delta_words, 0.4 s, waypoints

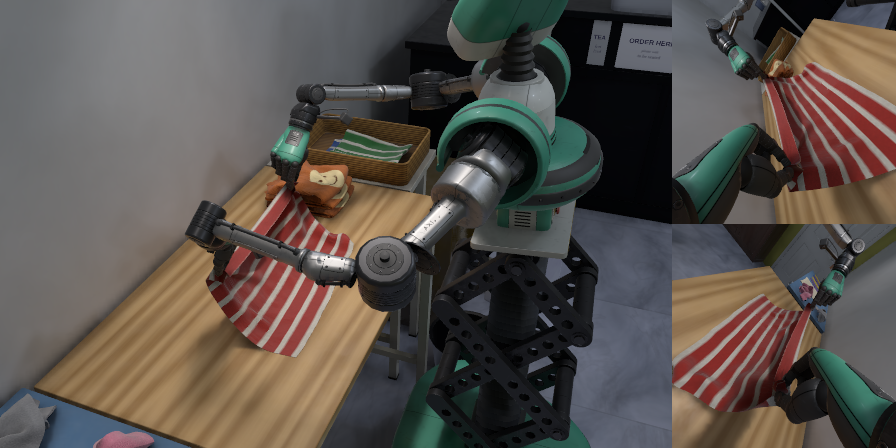R -130 815 1436, -17 98 7, -32 1 -95, 0, tips 16 40 122, 17 55 123, 7 45 63, -10 43 56, -22 42 51. L -256 815 1096, -29 95 12, -28 3 -96, 0, tips 16 -41 123, 17 -55 124, 6 -45 63, -10 -43 56, -22 -42 51. Base. Camera 978, -1 55 84, 100 3 0

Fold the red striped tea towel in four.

R left 38 down 34 away 15 tipaway 1 tipleft 2t504528486i506473485r500500500l500500500 L left 38 down 35 away 15 tipaway 1 tipleft 3t504469484i506530483m500500500r500500500l501501500 B500500500
